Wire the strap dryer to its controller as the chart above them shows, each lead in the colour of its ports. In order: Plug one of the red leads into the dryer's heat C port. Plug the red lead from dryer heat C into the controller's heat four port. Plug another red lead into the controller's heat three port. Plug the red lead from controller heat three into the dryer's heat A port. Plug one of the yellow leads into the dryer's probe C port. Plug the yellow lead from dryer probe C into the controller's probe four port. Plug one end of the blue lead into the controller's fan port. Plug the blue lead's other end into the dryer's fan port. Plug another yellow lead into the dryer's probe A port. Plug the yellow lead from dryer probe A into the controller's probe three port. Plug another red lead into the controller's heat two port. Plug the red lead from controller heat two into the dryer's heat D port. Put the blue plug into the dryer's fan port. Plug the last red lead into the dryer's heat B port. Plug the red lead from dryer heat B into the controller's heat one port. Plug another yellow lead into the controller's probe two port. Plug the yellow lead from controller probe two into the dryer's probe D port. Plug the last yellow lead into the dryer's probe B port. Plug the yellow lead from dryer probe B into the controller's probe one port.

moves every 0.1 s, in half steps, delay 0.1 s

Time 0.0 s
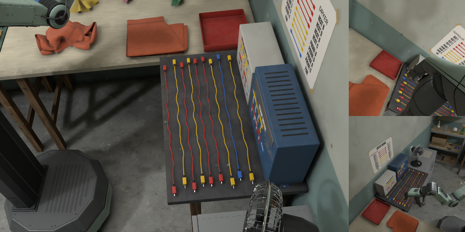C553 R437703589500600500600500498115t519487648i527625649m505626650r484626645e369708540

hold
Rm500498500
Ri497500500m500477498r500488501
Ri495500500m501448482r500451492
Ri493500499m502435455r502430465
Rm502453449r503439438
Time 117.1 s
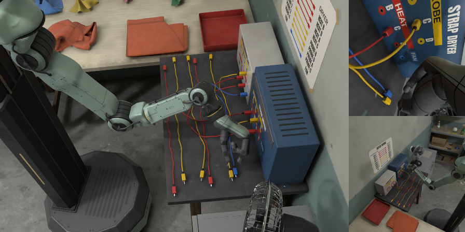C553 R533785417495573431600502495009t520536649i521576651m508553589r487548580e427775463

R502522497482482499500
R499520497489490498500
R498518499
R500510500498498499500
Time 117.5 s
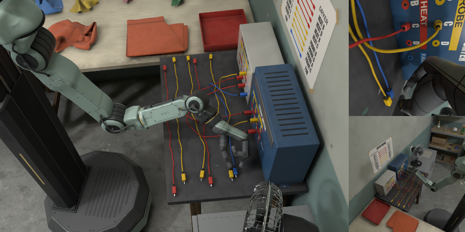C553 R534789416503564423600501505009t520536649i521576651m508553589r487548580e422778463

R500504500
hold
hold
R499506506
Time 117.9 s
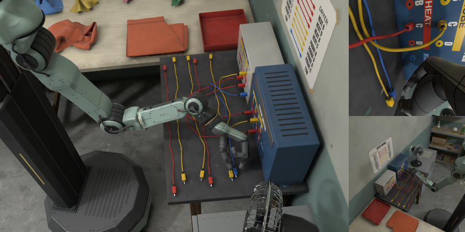C553 R534790416504564423600501506009t520536649i521576651m508553589r487548580e422778463

R498514511502500501500
R499522513
R500526512
R499524506
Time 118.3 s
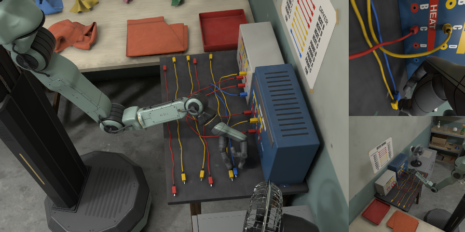C553 R534794418504564424600502506009t520536649i521576651m508553589r487548580e420779464

R500518500
R500512493
R499508486
R500508484
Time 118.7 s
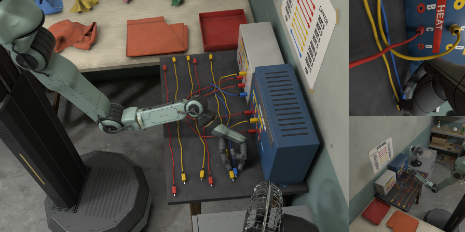C553 R534796417504564423600501506008t518537648i521576651m508553589r487548580e420779464

R501510487t503500500
R501510491
R499510495
Rt505500501
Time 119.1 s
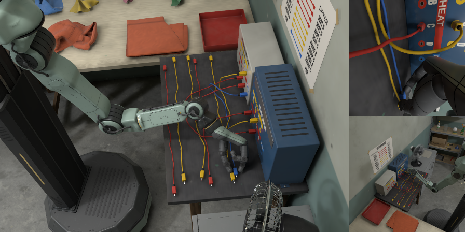C553 R534797416504564423600501506008t517537648i521576651m508553589r487548580e420779463

R500510496
Rt506499501
Rt507499501
hold
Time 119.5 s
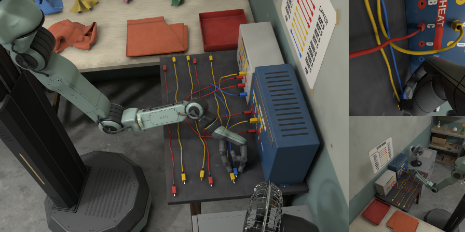C553 R534797416504564423600501506008t517537648i521576651m508553589r487548580e420779463

Rt504503501i501495500
Rt503505500i501493499
Rt502505500i501493500
Rt502506500
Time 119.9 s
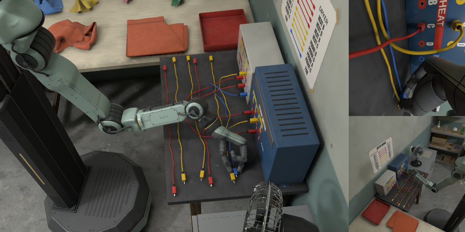C553 R534797416504564423600502506004t516539649i522571651m508553589r487548580e420779463

Rt503506500i500499500
Rt504507499i501493498
Rt505514496i502485495m500500497r500501497
Rt506520494i504479493m500500496r500500496
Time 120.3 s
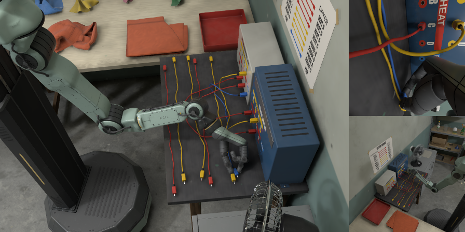C553 R534797416504564423600501506002t515540649i521570651m508553589r487548579e420779463

Rt506521493i504479492
R499508497m500500496r500500497
Rm500500496r500500497
Rr500500497
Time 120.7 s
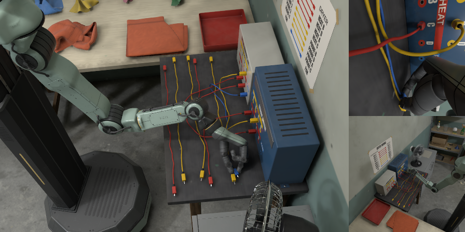C553 R534797416504564423600501506001t516541649i523568651m508553583r487548574e420779463

R498504499m500500496r500501497
R498494499502498501500r500501497
R500482500502492501500m500500496r500501497
R502474501502482501500
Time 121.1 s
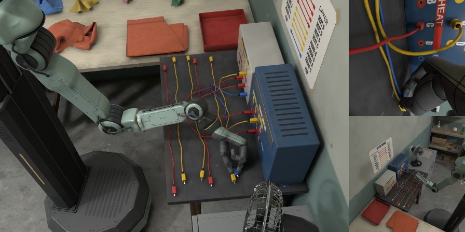C553 R535795416506564424600501509000t516541649i524568651m508553579r487549571e419779463

R502474504500472500500m500501497r500501497
R505478503500466500500
R509482505500464500500
R509486505501466498500r500502499
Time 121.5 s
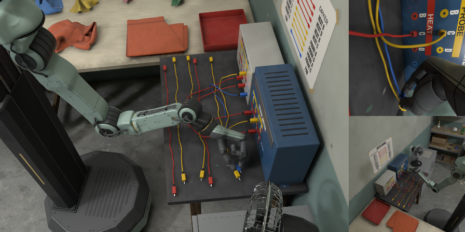C553 R536790417524565427595502533001t516541649i524568651m508554576r486550568e416780460

R510490506501466498500
R509494508500464500500
R509498508500464500500
R508500507503464499500
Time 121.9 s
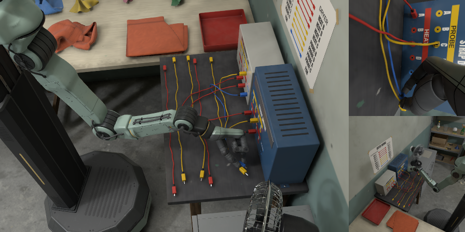C553 R539789419541564435584501554001t516541649i524568651m508554576r486552567e415781458

R506502509503464499500
R506502509500464500500
R505502508500464500500
R505502508502464501500
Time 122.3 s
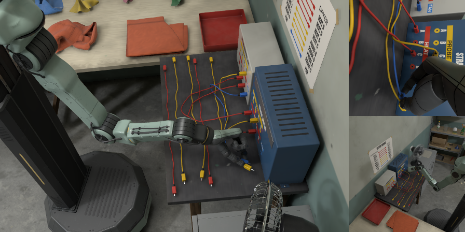C553 R541789422559564451564501577001t516541649i524568651m508554576r486552567e416780453

R505502508502466501500
R502502508502466501500
R500500507503464499500
R501500505503464499500
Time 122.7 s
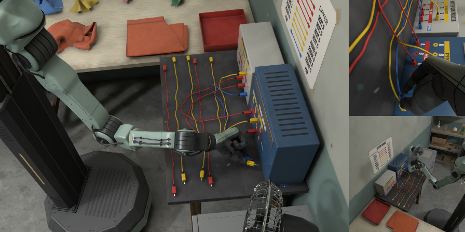C553 R542789425570564469541500591001t516541649i524568651m508554576r486552567e419777447

R505500503500464500500
R505500503499464502500
R508498502502466501500
R510498503502464501500
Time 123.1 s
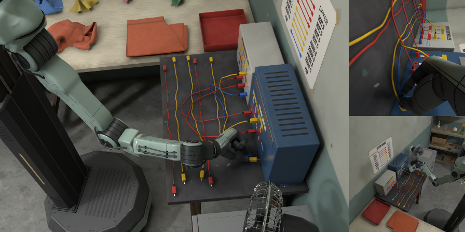C553 R543789426576564486518500598001t516541649i524568651m508554576r486552567e424774443

R512498500500468500500
R514496499500474500500
R519498500500482500500
R522500502
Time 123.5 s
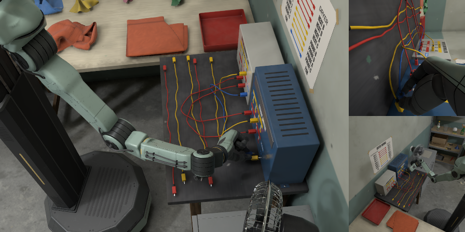C553 R546788427577564504494500600001t517541649i524568651m508554576r486552567e434765435

R515502502501498503500
hold
R500498500
hold
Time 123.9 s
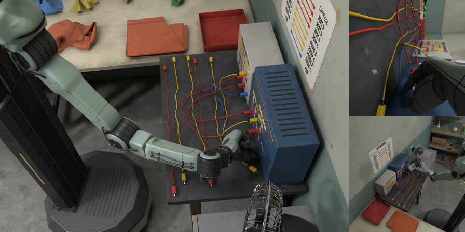C553 R548789427576564505493499600000t517542649i524568651m508554576r486552567e436763435

hold
hold
hold
R501502505500510500500
R504502509500522500500
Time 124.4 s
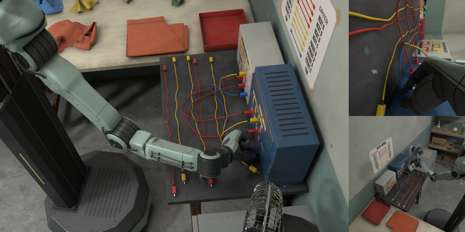C553 R549789427576564504495499600000t517542649i524568651m508554576r486552567e435764436

R504502509500522500500
R503500507500518500500
R501500503500510500500
hold
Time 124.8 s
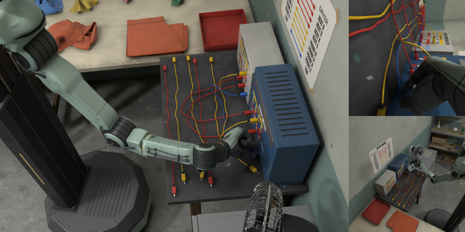C553 R549789429576565493510499600000t517542649i524568651m508554576r486552567e432768440

R500500500
hold
R499500502500502500500t506522493i502477491
R502500501499506497500t507525491i503474489
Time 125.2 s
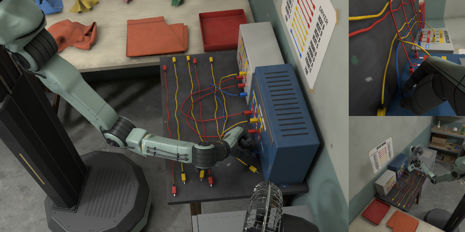C553 R549789429576565492511499599000t517542649i523568651m508554576r486552567e431768440

R505498503500508496500
R508498502
R507500500t506525491
R507500500
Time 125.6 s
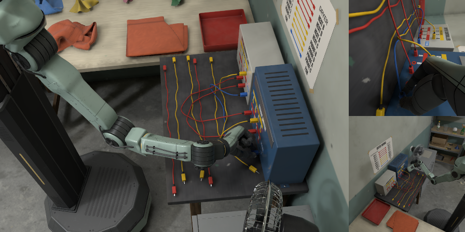C553 R550789429577564490514499599000t518542649i521568651m508554576r486552567e431769441

R506502501499500497500
R509502501
R509502501
hold
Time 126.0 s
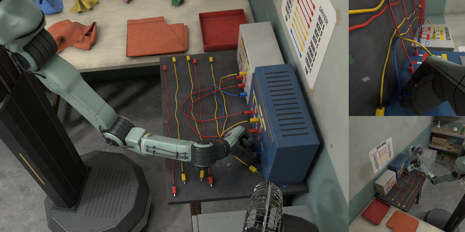C553 R551789429577563490514499599000t518542649i521568651m508554576r486552567e431769441

hold
R510502499500500496500t505528489i506471487
R513502498t505529489i506469486
R514502497499500497500t505530489
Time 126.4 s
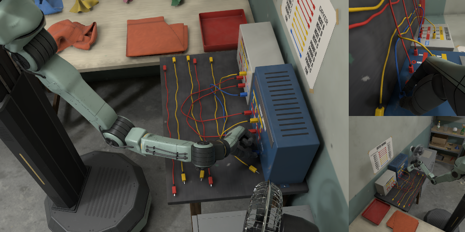C553 R551789429578561490514498599000t518542649i522568651m508554576r486552567e430769441

R515502498499500497500
hold
hold
R515504498500500496500
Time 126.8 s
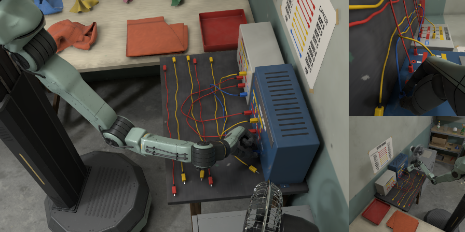C553 R552789429579561490514498599000t518542649i522568651m508554576r486552567e431769441

R516506496500500493500t504528489i505471487
hold
R513504498t504527490i504472488
hold
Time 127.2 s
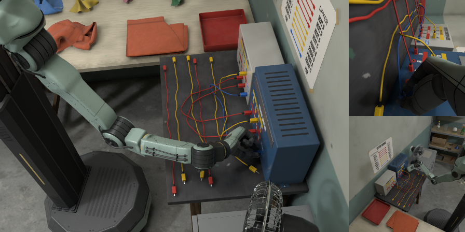C553 R553789429580559490514498599000t517542649i523568651m508554576r486552567e430769441

hold
Rt504526491i501474488
hold
hold
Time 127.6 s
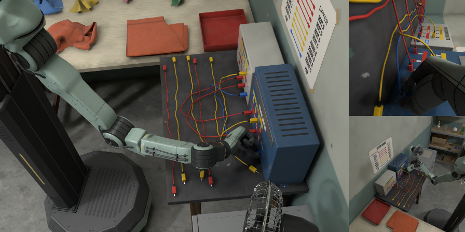C553 R553789429581558490514498599000t517542649i526567651m508554576r486552567e430769441

hold
R513508498499500497500
Rt505525491
hold
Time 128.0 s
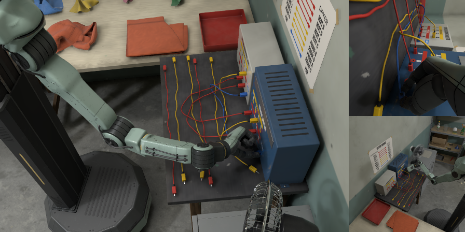C553 R553789429581557490514497599000t517542649i526567651m508554576r486552567e430769441

hold
R514508499
R514508499499500497500
R514508499
Rt506526491i500475489
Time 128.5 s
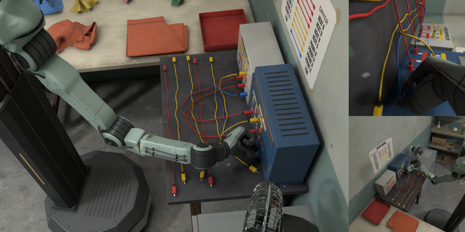C553 R553789429582557490514497599000t517542649i527567651m508554576r486552567e430770441

R517508499
hold
R517504499
Rt507526491
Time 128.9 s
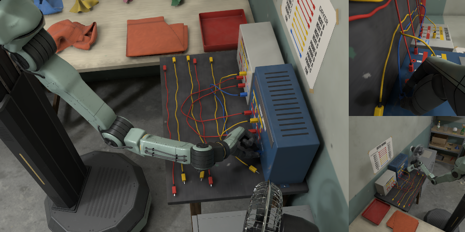C553 R553789429582557490514498599000t515542649i523567650m508554576r486552567e430770441

Rt505520494i503481493
R515504498t502507498i501494498
R513504498t500499500i499500500
R510504499i499501500
R506504501
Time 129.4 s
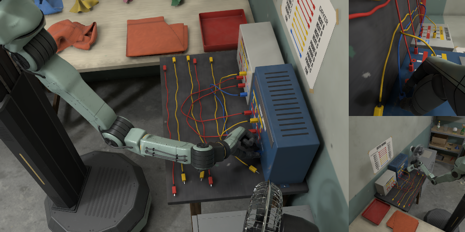C553 R553789429582557490514498599002t515539649i523567651m508554576r486552567e430770441

R503500499t501500500i500502500
R500498500t500498500i499504500
R494486499t502495499i498509499m500499503r500498504
R485472498500502500500t504496499i498510499m500497505r500497507
R473462498500512500500t504499500i499506500m500499508r500497508
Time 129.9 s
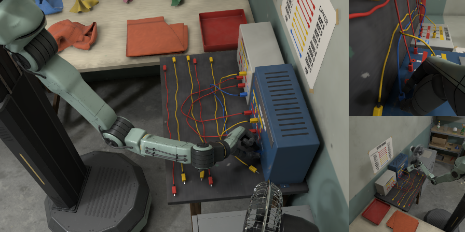C553 R553787429582556490514498599008t516536649i522573650m508553578r487551569e429771441

R466458498501524503500t502501500i499501500r500498507
R464466497501530503500t501502500m500500504r500499505
R466478494499534502500i500498500m500500503r500500504
R470494491499536502500m500500503
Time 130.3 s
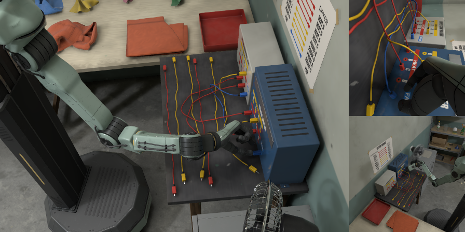C553 R545779427578558475532498595009t519536648i521577650m508552585r487548578e421776447

R471504490501538503500m500500503
R475512487501538503500m500500503
R479518488499536502500m500501502
R480520486499536502500m500501502
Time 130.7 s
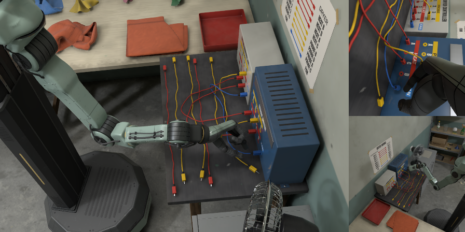C553 R538781424566560454558498581008t519536648i521576650m508552588r487548579e413781453

R483520485501536503500
R489520484501536503500
R490518485499536502500
R492514486501536503500
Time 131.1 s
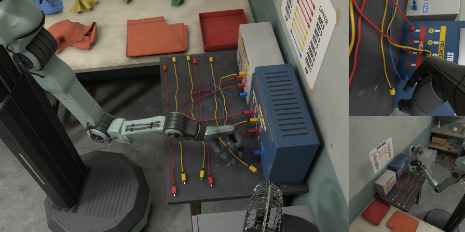C553 R534785419550561438578499562009t519536648i521576650m508552590r487548579e410783457

R495510485501538503500
R497506486501536503500
R498504487501536503500
R499504490501536503500
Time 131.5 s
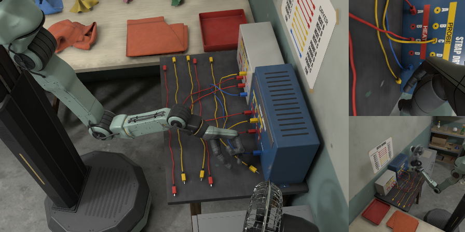C553 R532787416529563428593500538009t519536648i521576650m508552590r487548579e413782460

R500506493502536501500
R499506495502530501500
R499506497501524503500
R498508499499516502500
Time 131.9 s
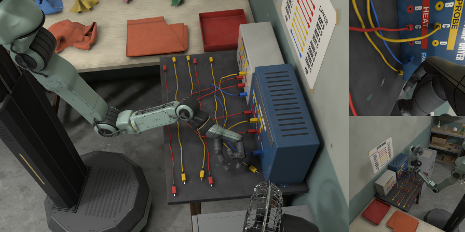C553 R531788414510564424599501514009t519536648i521576650m508552590r487548579e418780462

R498508499500508500500
R497506501
hold
hold
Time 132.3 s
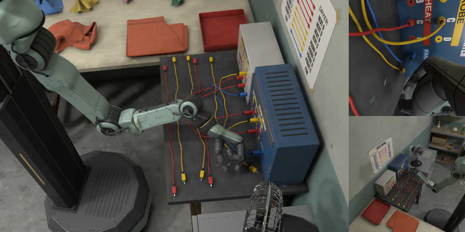C553 R530790413505564423600501508009t519536648i521576650m508552590r487548579e418780462

hold
R506496501500492500500
R512492503500484500500
R520492502500474500500
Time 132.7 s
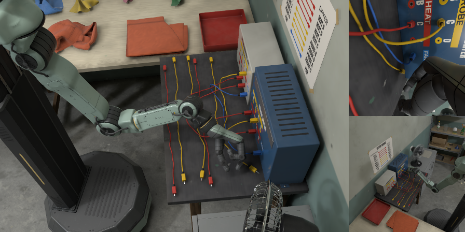C553 R532789414510564424599501514009t519536648i521576650m508552590r487548579e418780462

R526490504500466500500
R526492504502464501500
R527496505502464501500
R528500503500464500500
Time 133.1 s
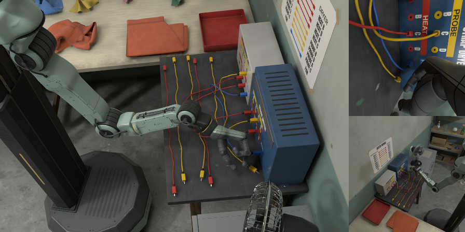C553 R539788415529564429592502540009t519536648i521576650m508552590r487548579e418780458

R527502502500464500500
R527504502503464499500
R527508502503466499500
R525508501501470498500
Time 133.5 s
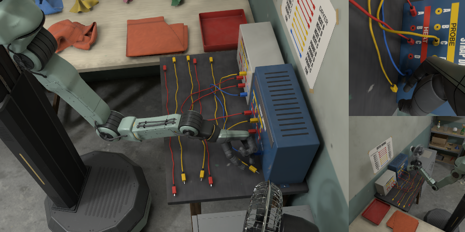C553 R546788417547564440578502563009t519536648i521576650m508552590r487548579e421778454

R518508501500476500500
R513506501500484500500
R508504502502490501500
R502504501502494501500
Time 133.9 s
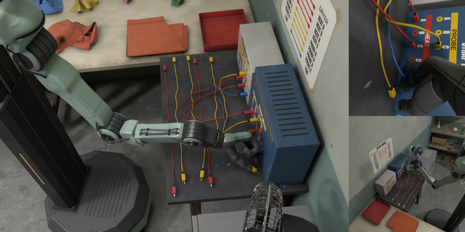C553 R549789417555564447569502573008t519536648i521575650m508552590r487548579e423776451

R502504501
hold
hold
R502516501i499502501
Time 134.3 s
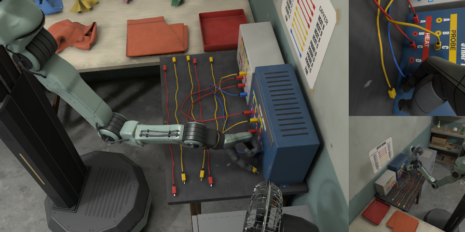C553 R549790417555565448568501573008t519536648i521574650m508552590r487548579e423776450

R502532501498498499500
R501538503
R501540505i499504501
R501540505i499505501
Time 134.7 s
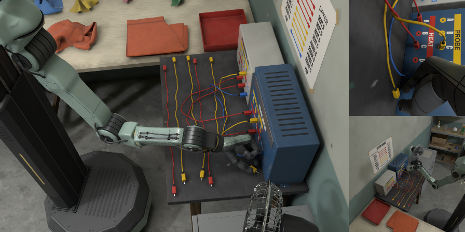C553 R549793416557563448567499574007t519536648i521572650m508552590r487548579e422777451

R500538507i499506501
R503528507i499507501
hold
R500508500
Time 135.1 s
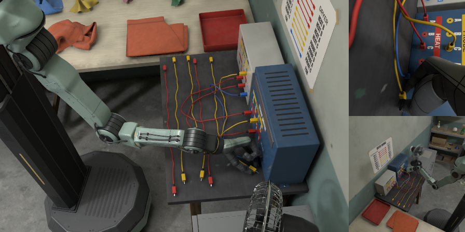C553 R550797417557564448567501574008t519537648i521575650m508553590r487548579e421777451

hold
Rt500501500i500500501
Rt500504500i500495500
Ri501495500
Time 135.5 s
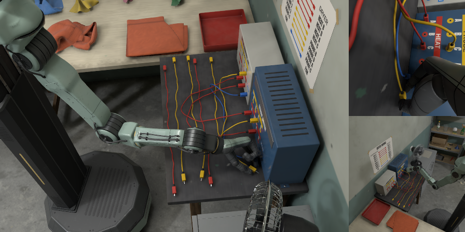C553 R550797418557564448567501574007t519538648i521574651m508553590r487548579e421777451

Rt500504500i501493499
Rt500504500i501493499
Ri501493499
Rt500502499i501494498
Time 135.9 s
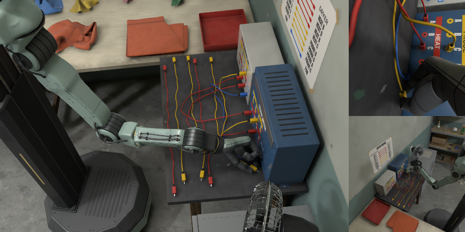C553 R550797418557563448567501574002t519541649i521571651m508553590r487548579e421777451

Rt501508497i502488496m500500497r500500498
Rt502515495i503482493m500499496r500500496
Rt502516495i504480493
Rm500500496r500500496
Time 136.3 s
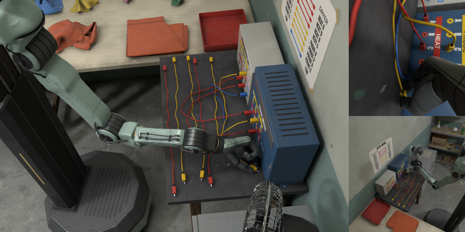C553 R550797418557563448567501574000t520543648i521570650m508552586r487549576e421777451

Rm500500496r500500497
Rm500500496r500500497
Rm500500496r500501497
R497508498
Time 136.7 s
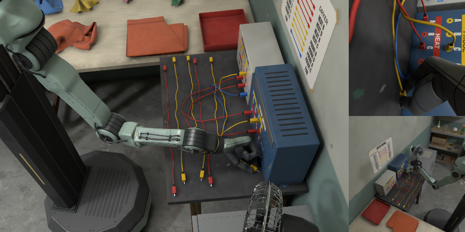C553 R550797418557563448567500574000t520543648i522570651m508552582r487549572e421777451

R494498499m500500496r500501497
R491482499
R487452499i502481493m500501497r500501497
R481424500499498502500t501510497i500487495m500501498
